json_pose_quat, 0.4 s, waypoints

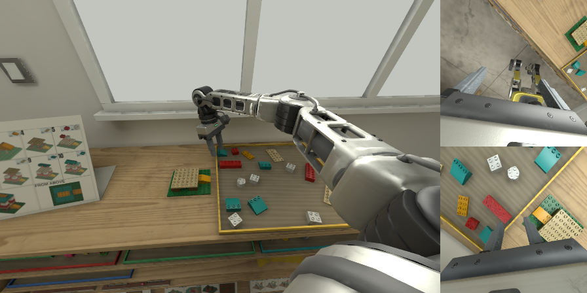R 516 -295 111, -24 -10 -97, -42 91 1, 42. L 338 221 397, 0 0 -100, 0 -100 0, 110. Base. Head -33 35. Camera 114 -48 459, 69 -45 -57, -54 -84 0
{"right": {"position": [0.516, -0.295, 0.111], "rotation": [0.127, 0.214, -0.968, 0.024], "gripper": 0.042}, "left": {"position": [0.338, 0.221, 0.397], "rotation": [0.000, -1.000, 0.000, -0.001], "gripper": 0.110}, "base": [0.000, 0.000, 0.000], "head": [-0.576, 0.610]}

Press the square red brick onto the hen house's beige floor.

{"right": {"position": [0.526, -0.320, 0.100], "rotation": [0.115, 0.453, -0.882, 0.058]}}
